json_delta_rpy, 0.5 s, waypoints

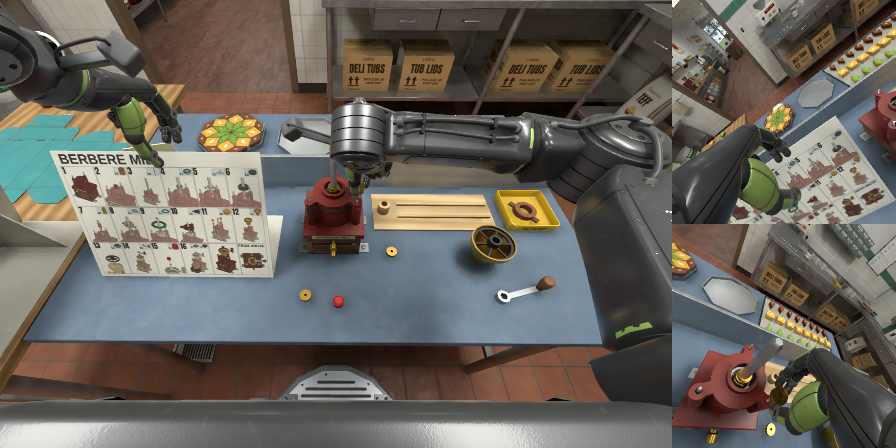R 475 -45 218, 0 0 -100, 94 -35 0, 19, tips 16 27 124, 23 62 125, 6 60 125, -10 43 56, -22 42 51. L 443 276 342, 0 -1 -100, -100 0 0, 42, tips 15 -18 125, 24 -75 126, 6 -75 125, -9 -40 66, -21 -39 60. Base. Head 0 54. Camera 96 2 618, 58 0 -81, 0 -100 0

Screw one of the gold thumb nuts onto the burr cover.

{"right": {"position": {"x": 0.2, "y": -0.9, "z": -16.0}, "rotation": {"roll": -0.3, "pitch": -0.1, "yaw": -0.4}, "grip": 0.05, "thumb": {"thumb_x": 0.0, "thumb_y": 9.0, "thumb_z": -2.0}, "index": {"index_x": 0.0, "index_y": -5.0, "index_z": -2.0}, "middle": {"middle_x": 0.0, "middle_y": -5.0, "middle_z": -2.0}, "ring": {"ring_x": -0.2, "ring_y": 0.2, "ring_z": -0.3}, "little": {"little_x": 0.6, "little_y": -0.8, "little_z": 0.6}}, "left": {"position": {"x": 0.1, "y": -0.6, "z": 0.0}, "rotation": {"roll": 0.1, "pitch": 0.1, "yaw": -0.1}, "thumb": {"thumb_x": -0.1, "thumb_y": -0.6, "thumb_z": -0.7}, "index": {"index_x": -0.6, "index_y": 0.0, "index_z": -0.8}, "middle": {"middle_x": 0.0, "middle_y": -0.2, "middle_z": 0.0}, "ring": {"ring_x": -0.1, "ring_y": 0.2, "ring_z": 0.7}, "little": {"little_x": -0.2, "little_y": -0.8, "little_z": -0.4}}}
